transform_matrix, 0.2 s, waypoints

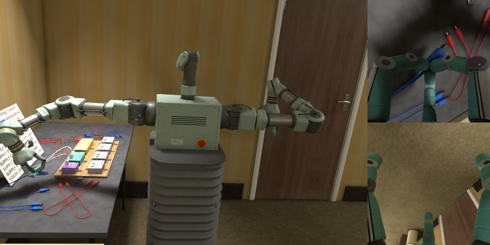R 231 -473 274, 0 0 -100, 100 0 0, 142, tips 0 -82 147, 71 41 147, -71 41 147. L 43 664 75, 20 -42 -88, 38 -80 47, 3, tips 0 11 130, 9 -3 132, -8 -3 132. Base. Camera -1246 154 719, 96 -11 -27, -9 -99 7
right matrix: -0.001 1.000 -0.003 0.231 1.000 0.001 -0.002 -0.473 -0.002 -0.003 -1.000 0.274; gripper: 0.142; thumb: 0.000 -0.082 0.147; index: 0.071 0.041 0.147; middle: -0.071 0.041 0.147
left matrix: 0.903 0.381 0.200 0.043 0.430 -0.798 -0.421 0.664 -0.001 0.466 -0.885 0.075; gripper: 0.003; thumb: 0.000 0.011 0.130; index: 0.009 -0.003 0.132; middle: -0.008 -0.003 0.132
base: 0.000 0.000 0.000

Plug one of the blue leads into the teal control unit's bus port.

right matrix: -0.001 1.000 -0.002 0.232 1.000 0.001 -0.001 -0.473 -0.001 -0.002 -1.000 0.274
left matrix: 0.860 0.494 0.132 0.055 0.504 -0.776 -0.378 0.653 -0.084 0.392 -0.916 0.124; gripper: 0.000; thumb: 0.000 0.009 0.129; index: -0.001 0.000 0.125; middle: 0.002 0.002 0.126
